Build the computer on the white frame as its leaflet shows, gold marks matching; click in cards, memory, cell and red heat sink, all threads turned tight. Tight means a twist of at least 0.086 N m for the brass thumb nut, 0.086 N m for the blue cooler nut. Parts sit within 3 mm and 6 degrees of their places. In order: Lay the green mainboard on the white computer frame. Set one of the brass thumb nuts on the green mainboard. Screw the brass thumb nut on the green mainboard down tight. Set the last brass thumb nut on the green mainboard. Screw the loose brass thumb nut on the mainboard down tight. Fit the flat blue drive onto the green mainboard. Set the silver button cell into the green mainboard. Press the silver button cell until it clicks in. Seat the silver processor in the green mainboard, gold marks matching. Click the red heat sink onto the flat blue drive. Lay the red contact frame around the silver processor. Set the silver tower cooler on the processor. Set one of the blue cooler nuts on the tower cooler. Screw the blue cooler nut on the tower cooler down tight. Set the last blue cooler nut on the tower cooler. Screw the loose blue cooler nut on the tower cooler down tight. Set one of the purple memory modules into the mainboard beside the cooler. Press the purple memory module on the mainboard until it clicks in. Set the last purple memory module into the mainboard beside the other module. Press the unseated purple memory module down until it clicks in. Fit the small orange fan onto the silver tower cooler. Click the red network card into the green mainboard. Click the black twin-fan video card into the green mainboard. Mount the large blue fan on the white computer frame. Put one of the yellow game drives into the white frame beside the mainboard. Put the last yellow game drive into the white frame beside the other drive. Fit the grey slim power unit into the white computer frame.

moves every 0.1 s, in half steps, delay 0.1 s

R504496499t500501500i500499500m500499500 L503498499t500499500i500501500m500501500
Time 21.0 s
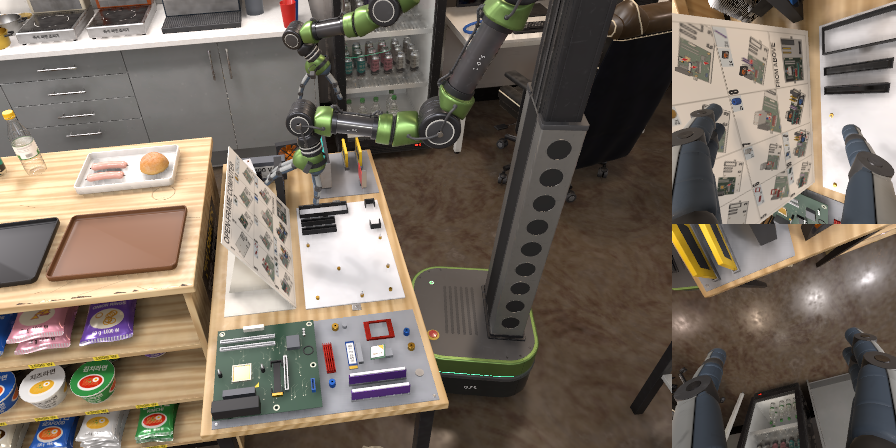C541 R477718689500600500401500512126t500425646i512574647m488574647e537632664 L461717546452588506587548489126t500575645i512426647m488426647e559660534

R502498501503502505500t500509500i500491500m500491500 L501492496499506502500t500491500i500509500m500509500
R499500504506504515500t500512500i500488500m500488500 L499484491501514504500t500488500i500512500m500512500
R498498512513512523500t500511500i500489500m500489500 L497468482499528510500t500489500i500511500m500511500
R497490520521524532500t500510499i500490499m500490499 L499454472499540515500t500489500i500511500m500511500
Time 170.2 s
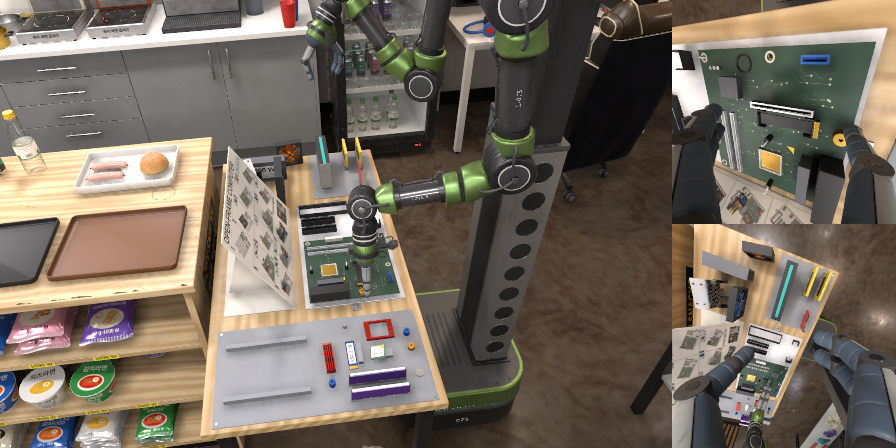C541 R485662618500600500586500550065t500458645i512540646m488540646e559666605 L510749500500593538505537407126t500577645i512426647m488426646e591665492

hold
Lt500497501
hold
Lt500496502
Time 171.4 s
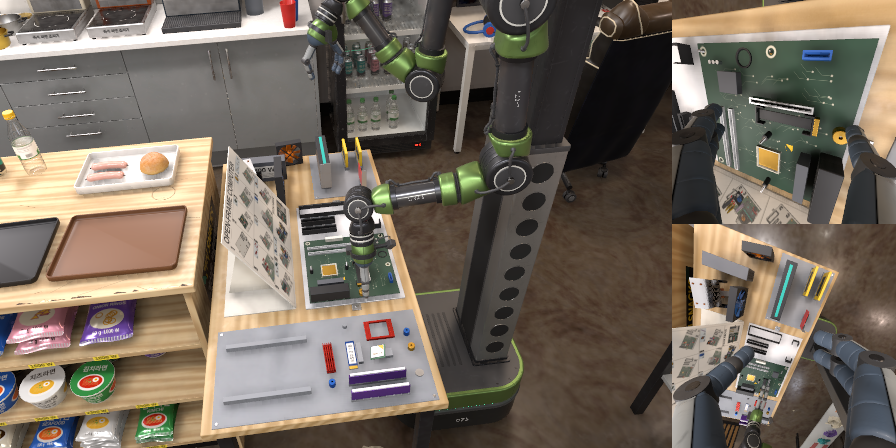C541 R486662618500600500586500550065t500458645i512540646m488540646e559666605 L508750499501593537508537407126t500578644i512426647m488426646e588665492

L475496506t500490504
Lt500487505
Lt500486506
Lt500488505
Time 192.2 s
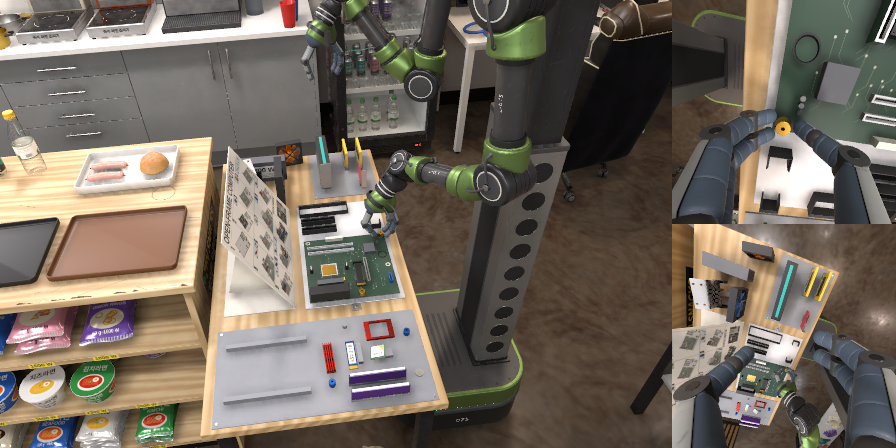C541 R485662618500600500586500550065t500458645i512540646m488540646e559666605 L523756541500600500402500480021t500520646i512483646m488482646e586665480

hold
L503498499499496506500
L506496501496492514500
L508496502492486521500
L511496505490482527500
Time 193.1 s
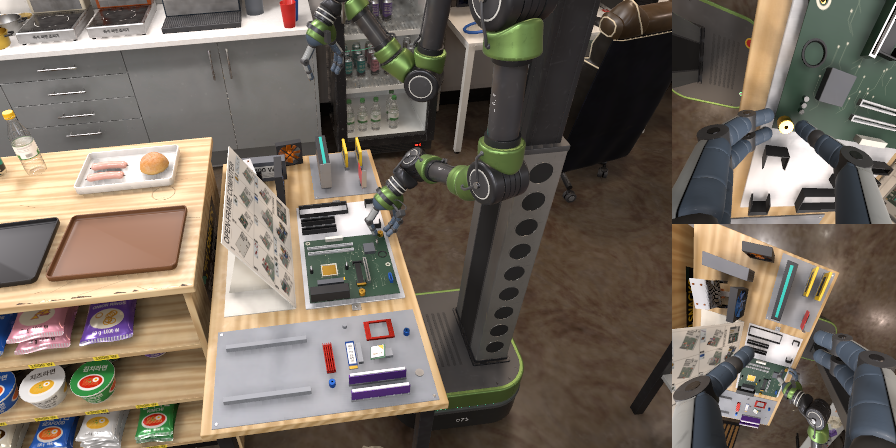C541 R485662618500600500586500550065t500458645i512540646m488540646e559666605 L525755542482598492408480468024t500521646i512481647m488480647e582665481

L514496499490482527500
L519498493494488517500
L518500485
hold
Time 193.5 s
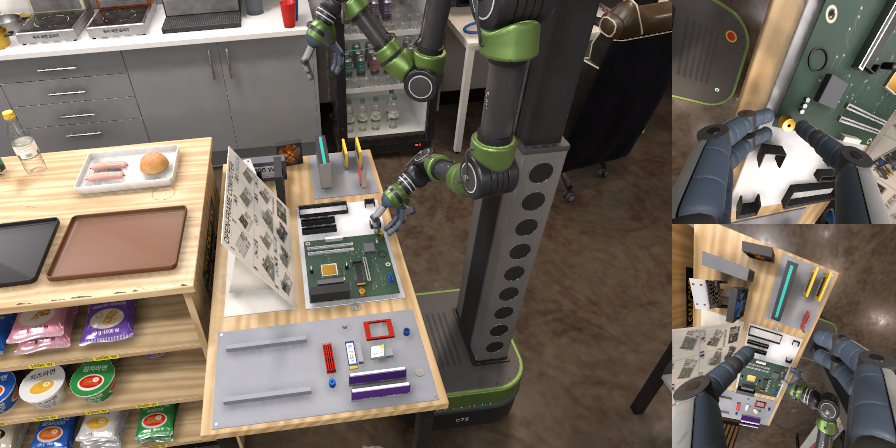C541 R485662618500600500586500550065t500458645i512540646m488540646e559666605 L526754542467593484416463459024t500521646i512481647m488480647e579666486

hold
hold
hold
hold
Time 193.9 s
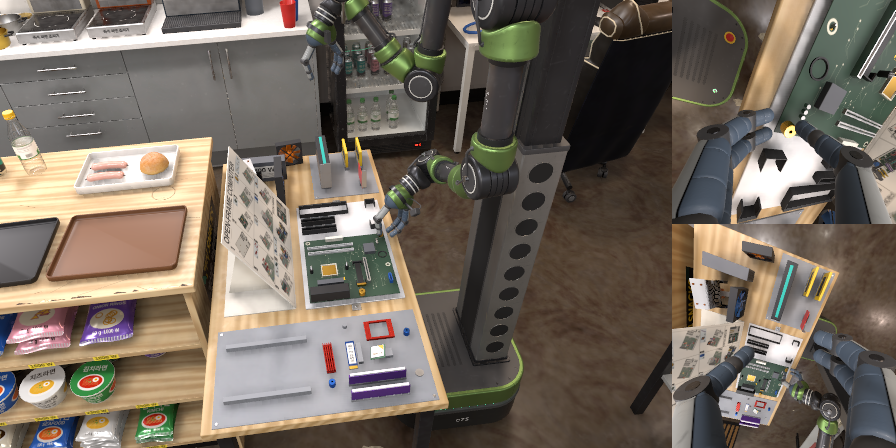C541 R485662618500600500586500550065t500458645i512540646m488540646e559666605 L528754541466593483417462459024t500521646i512481647m488480647e579666485

hold
L484500523
L464500539
L454500533
L459500505
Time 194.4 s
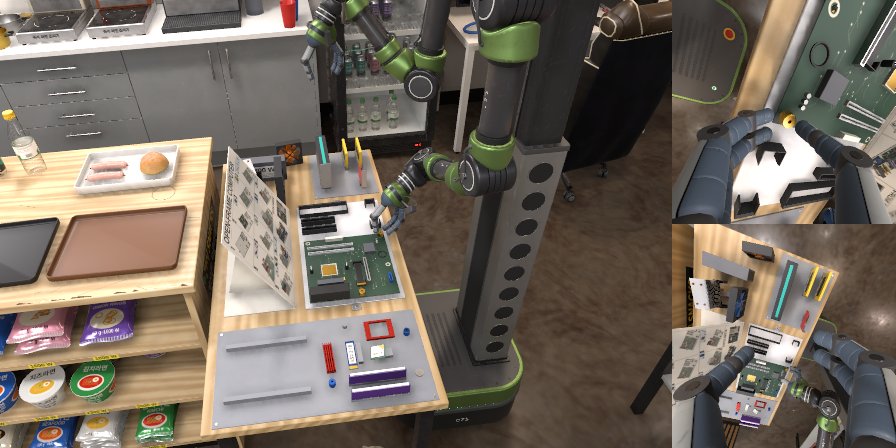C541 R485662618500600500586500550065t500458645i512540646m488540646e559666605 L524754545467593483417463458024t500521646i512481647m488480647e578666489

L482498475
L508498456
L526500439
L532502437i500506499
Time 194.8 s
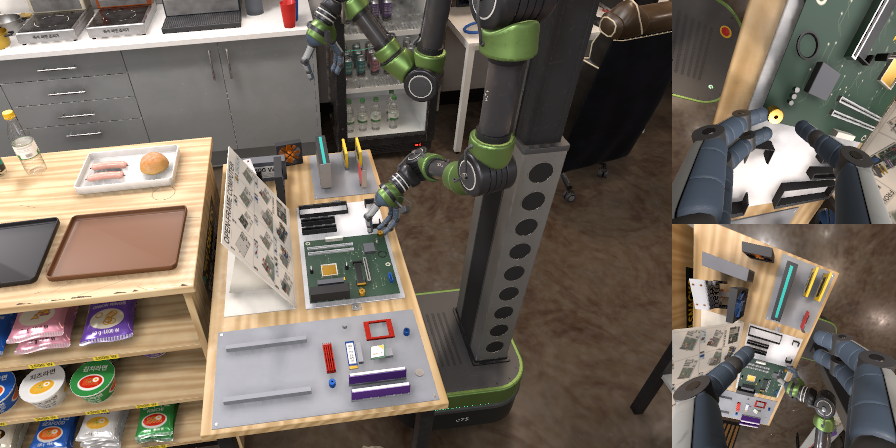C541 R485662618500600500586500550065t500458645i512540646m488540646e559666605 L522754542467593483417463458027t500521646i512475647m488480647e578666489

L535502474
L531502514i500501500
L506500555m500504500
L476498565m500501500
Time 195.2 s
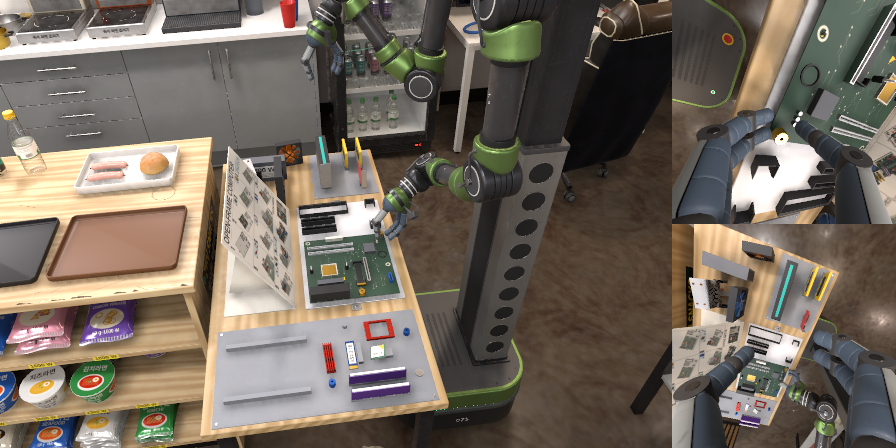C541 R485662617500600500586500550065t500458645i512540646m488540646e559666605 L527754539466593483417462458025t500521646i512480647m488479647e580666483

L460500541
L460498508
L483500473
L509498454
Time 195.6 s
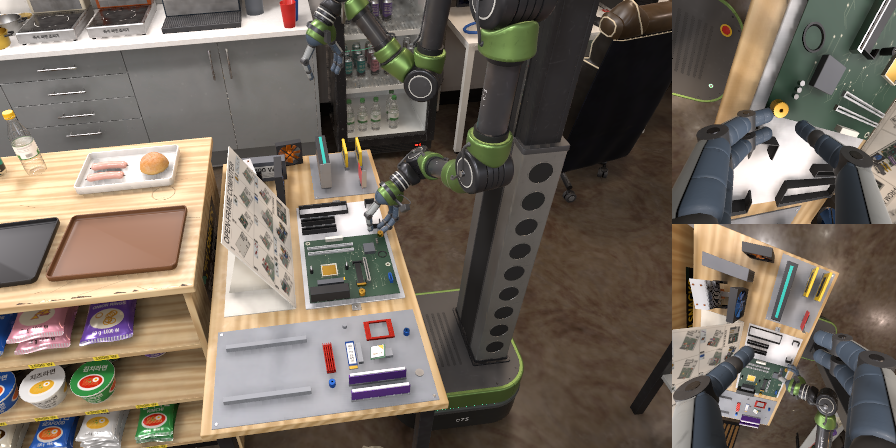C541 R485662618500600500586500550065t500458645i512540646m488540646e559666605 L521754545467593483417463459025t500521646i512479647m488480647e577666491

L527500437i500503499
L533502435i500506499
L535502474
L530504516i500501500m500505499
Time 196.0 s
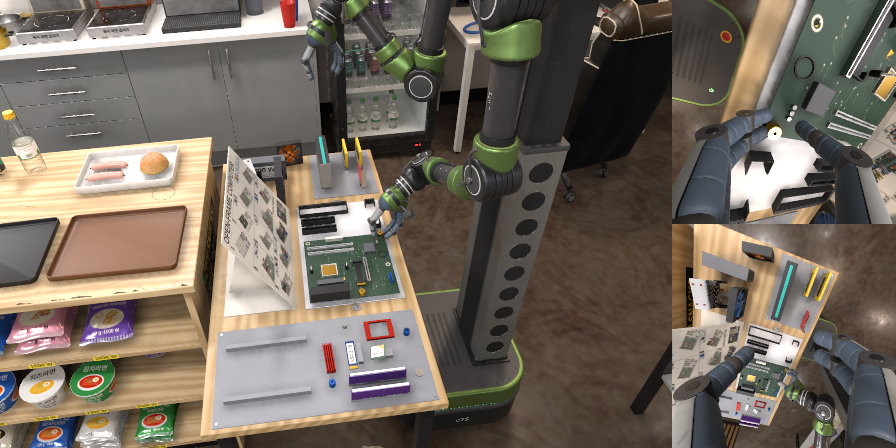C541 R485662618500600500586500550065t500458645i512540646m488540646e559666605 L524754537467593483417463458027t500521646i512480647m488476647e580666484

L506500555m500504499
L476498565m500501500
L460498541
L460498508
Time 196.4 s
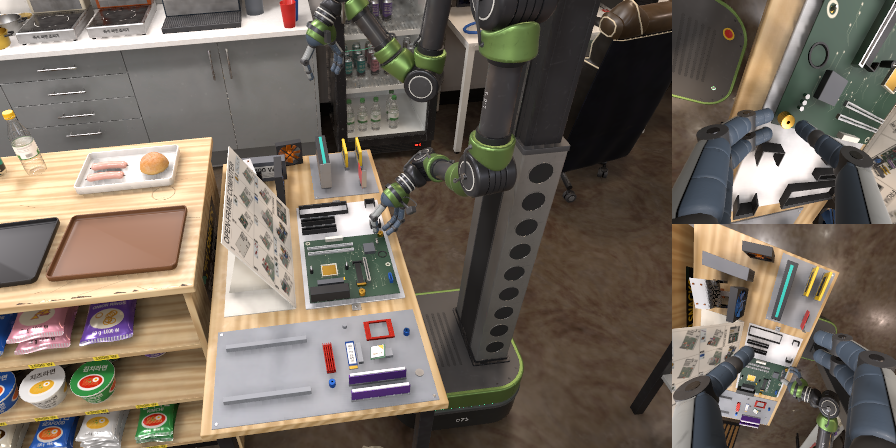C541 R485662618500600500586500550065t500458645i512540646m488540646e559666605 L524754545466593483417462458024t500521646i512480647m488480647e578666488

L483500473
L509500454
L527500437
L532502437i500506499
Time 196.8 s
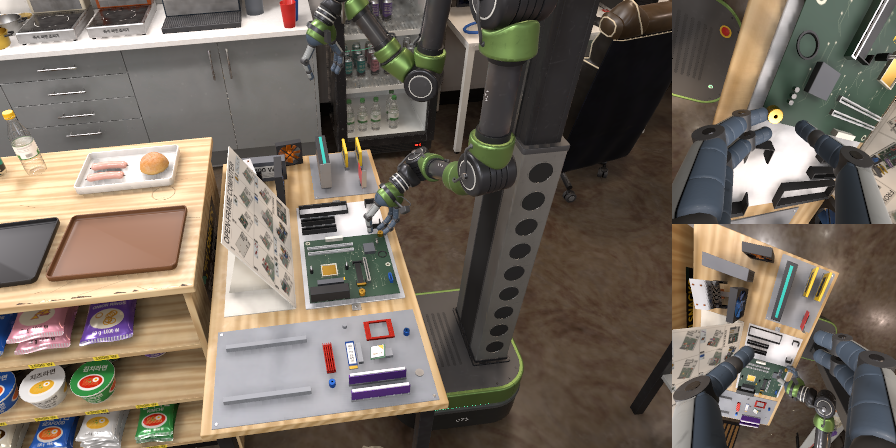C541 R485662618500600500586500550065t500458645i512540646m488540646e559666605 L522754542467593483417463458027t500521646i512475647m488480647e578666489

L535502474
L530504516i500501500m500505499
L506500555m500504499
L476498565m500501500
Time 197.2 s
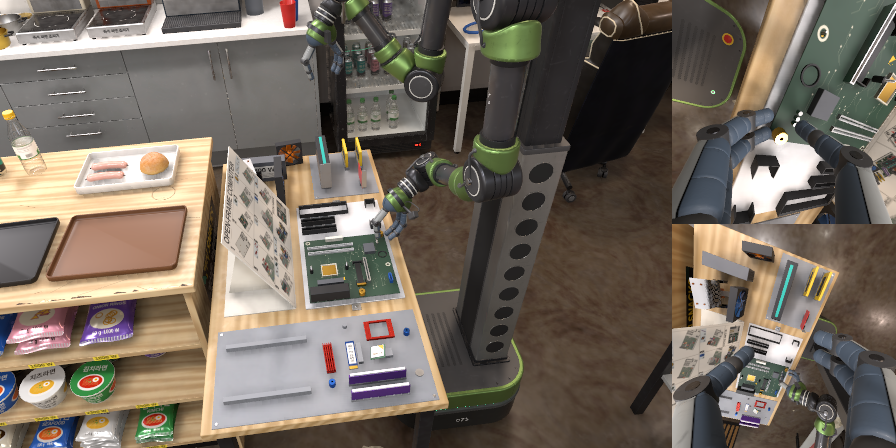C541 R485662618500600500586500550065t500458645i512540646m488540646e559666605 L527755539466593483417462458025t500521646i512480647m488479647e580666483

L460498541
L461498506
L483500473
L509500454
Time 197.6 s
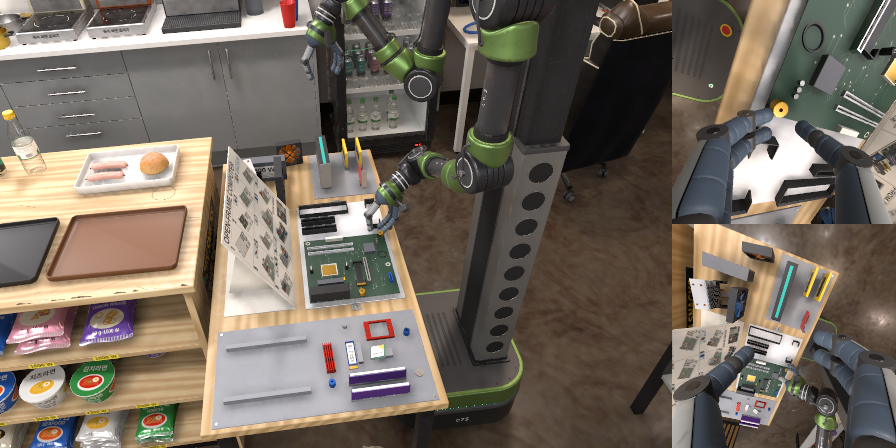C541 R485662618500600500586500550065t500458645i512540646m488540646e559666605 L521754545467593483417463459025t500521646i512479647m488480647e577666491

L526500439i500503499
L533502436i500506499
L535502474
L535504512m500505499
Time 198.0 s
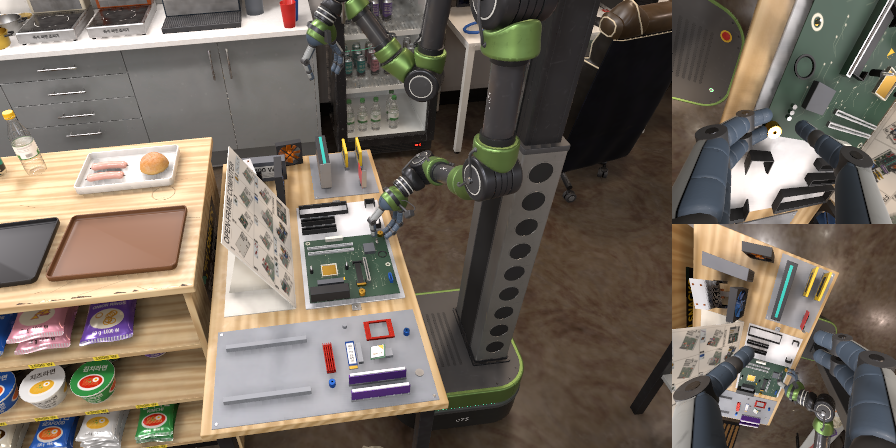C541 R485662618500600500586500550065t500458645i512540646m488540646e559666605 L524754537467593483417463458027t500521646i512480647m488476648e580666484

L525500532i500501500m500504499
Li500499500m500501500
Li500499500
L503500502
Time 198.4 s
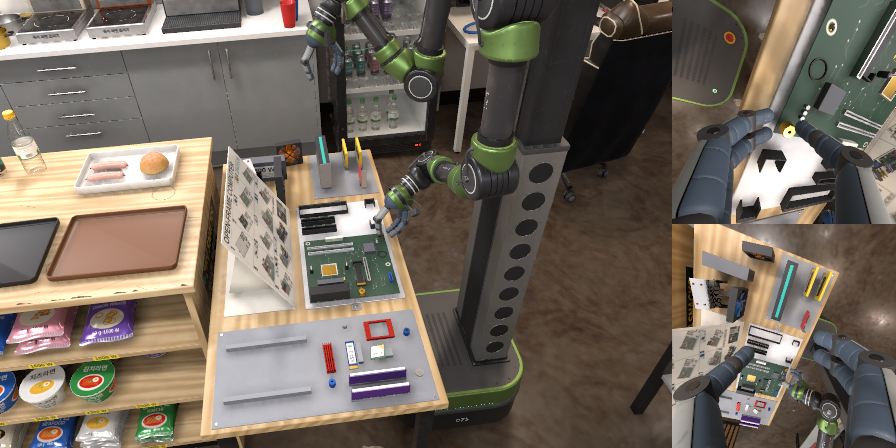C541 R485662618500600500586500550065t500458645i512540646m488540646e559666605 L528754541466593483417462459024t500521646i512480647m488480647e579666485

hold
hold
L482500522
L463500541
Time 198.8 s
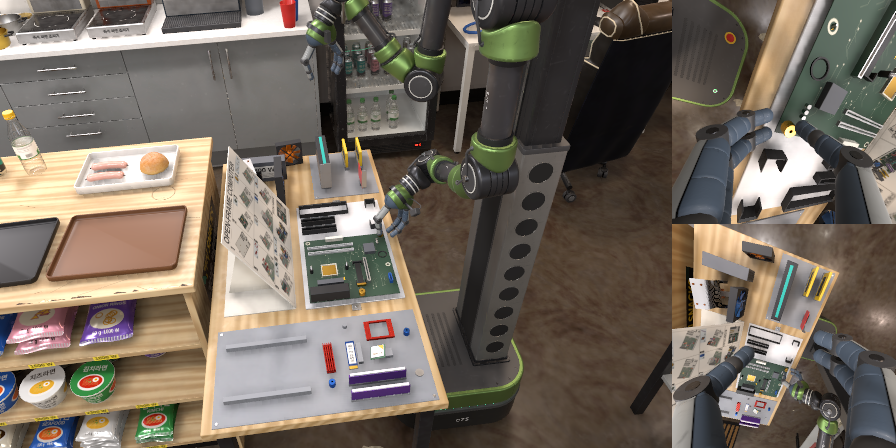C541 R485662618500600500586500550065t500458645i512540646m488540646e559666605 L528754541467593483417462459025t500521646i512480647m488480647e579666485

L454498533
L459498505
L483498473
L509498454
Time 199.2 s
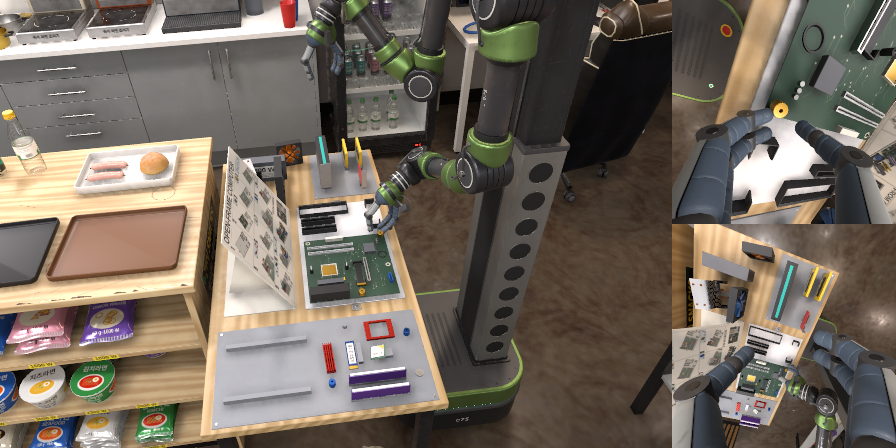C541 R485662618500600500586500550065t500458645i512540646m488540646e559666605 L521754545467593483417463459025t500521646i512478647m488480647e577666491

L526500439i500503500
L533502438i500506499
L535502474
L530504516m500505499
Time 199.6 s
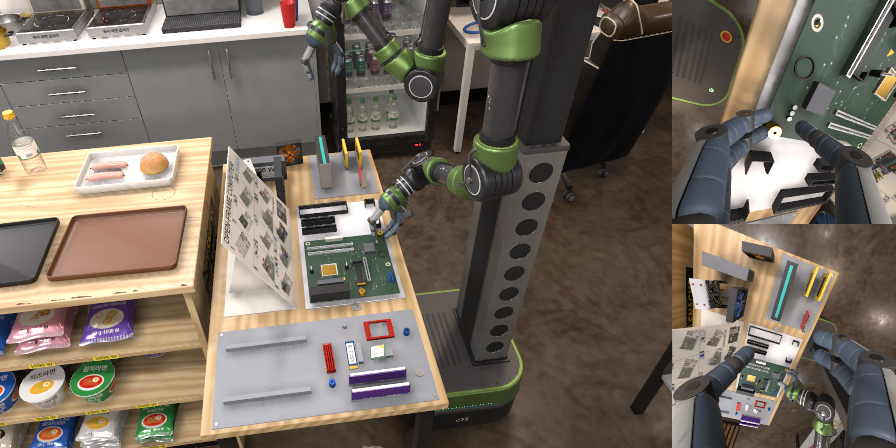C541 R485662618500600500586500550065t500458645i512540646m488540646e559666605 L524754537467593483417463458027t500521646i512479647m488476648e580666484

L504500554
L476498565i500499500
L460498541
L460498508
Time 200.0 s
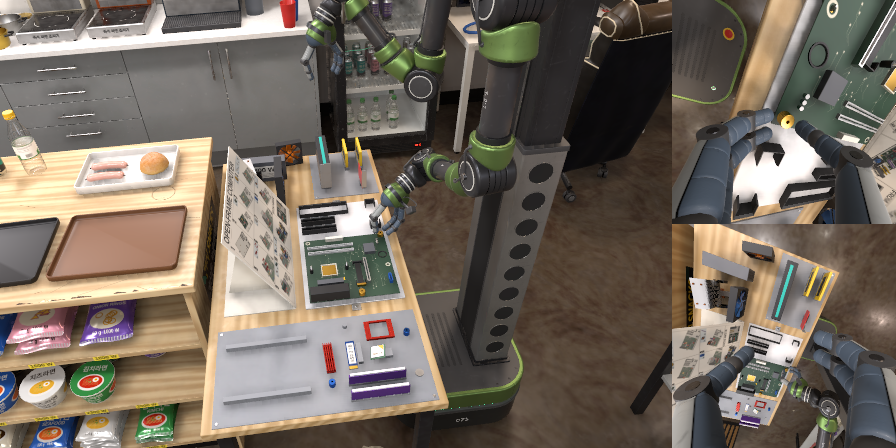C541 R485662618500600500586500550065t500458645i512540646m488540646e559666605 L524754545466593483417462458024t500521646i512480646m488480647e578666488

L483500473
L509500454
L527500437i500503500
L533502438i500507500
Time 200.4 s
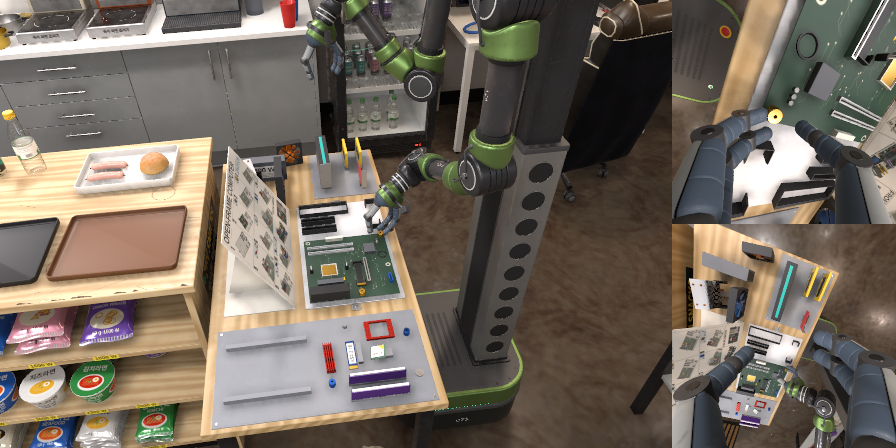C541 R485662618500600500586500550065t500458645i512540646m488540646e559666605 L522754542467593483417463458027t500521646i512475647m488480647e578666489

L535502474m500501500
L535504512i500501500m500505499
L525500532
hold
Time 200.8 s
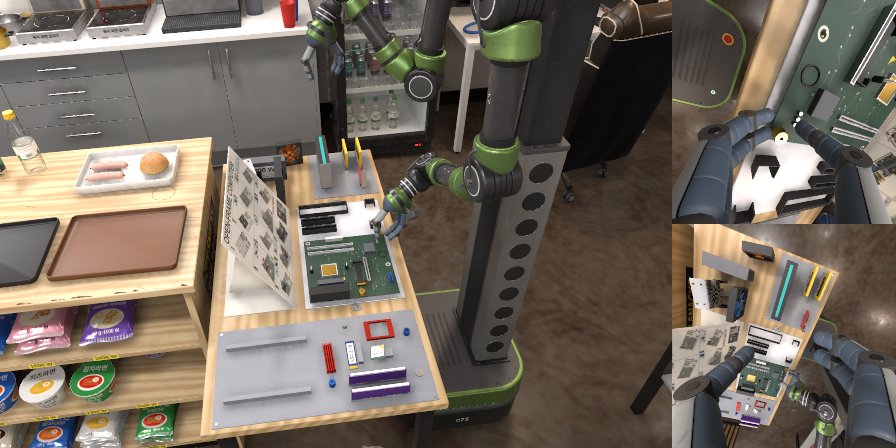C541 R485662618500600500586500550065t500458645i512540646m488540646e559666605 L527754539466593483417462458024t500521646i512481647m488480647e580666483

hold
hold
hold
hold
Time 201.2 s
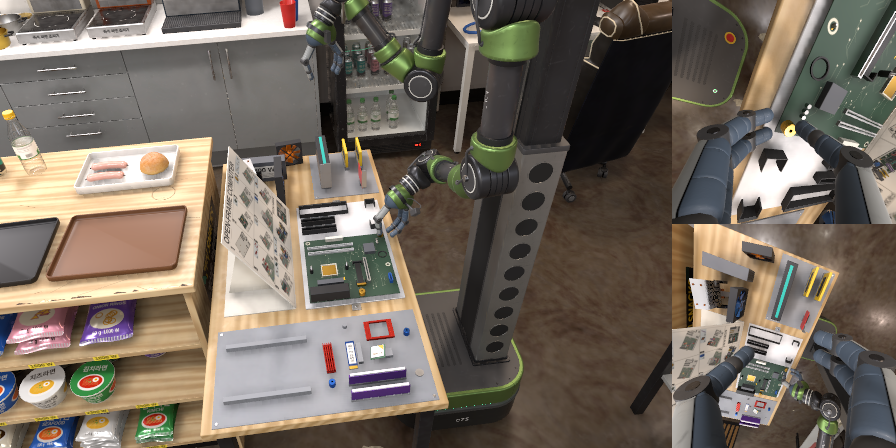C541 R485662618500600500586500550065t500458645i512540646m488540646e559666605 L528754541466593483417462459024t500521646i512480647m488480647e579666485

hold
hold
hold
L482500522
L463500541
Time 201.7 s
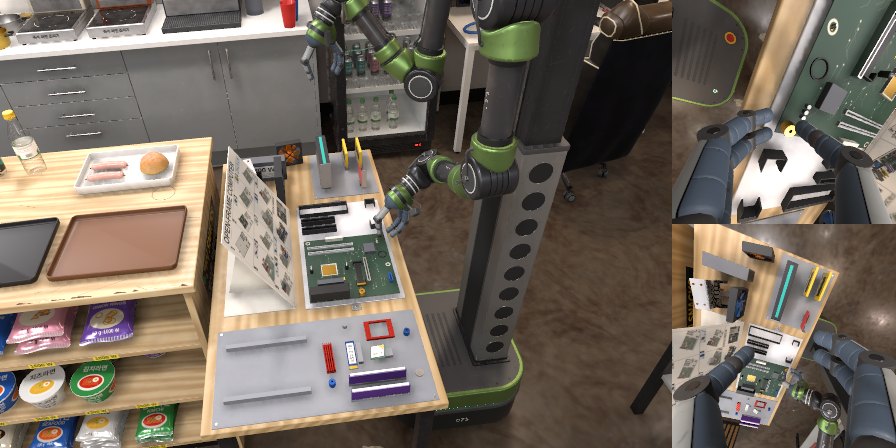C541 R485662618500600500586500550065t500458645i512540646m488540646e559666605 L528754541467593483417462459024t500521646i512480647m488480647e579666485

L454498533
L459498505
L482498475
L508500456
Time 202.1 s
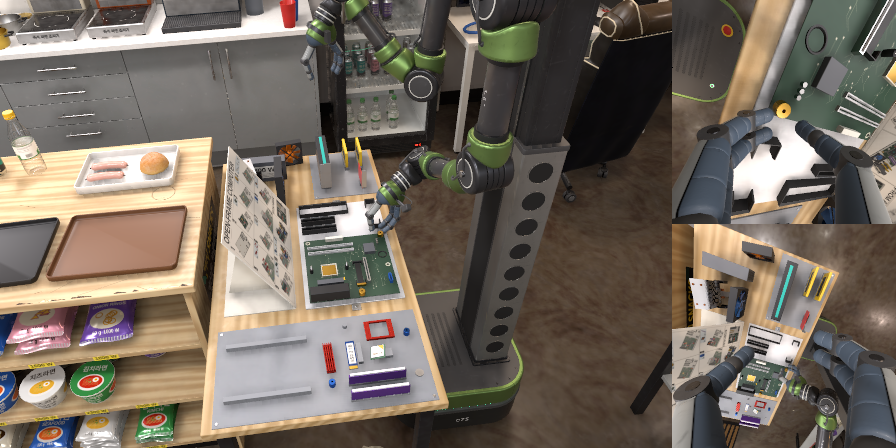C541 R485662618500600500586500550065t500458645i512540646m488540646e559666605 L521754546467593483417463459024t500521646i512480647m488480647e577666491

L526500439
L532502437i500506499
L535502474i500505499
L531504514i500502499
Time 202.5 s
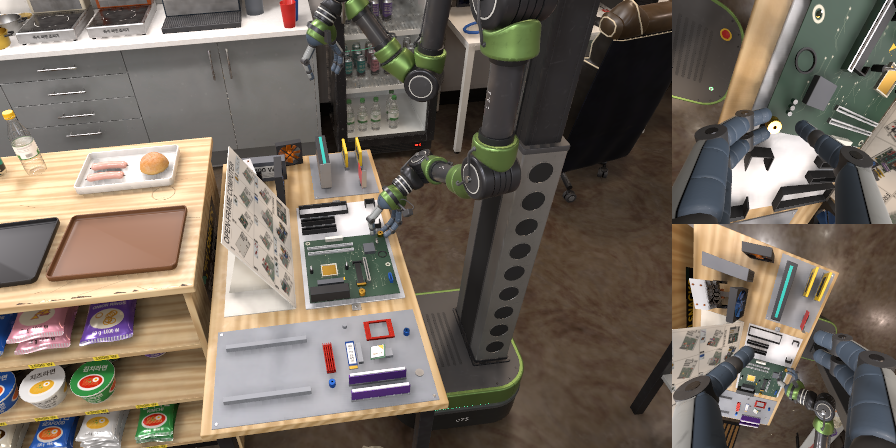C541 R485662618500600500586500550065t500458645i512540646m488540646e559666605 L524754539467593484417463458027t500521646i512479647m488476647e580666484

L504500554
L477498564i500499500m500501500
L460498541
L461498509
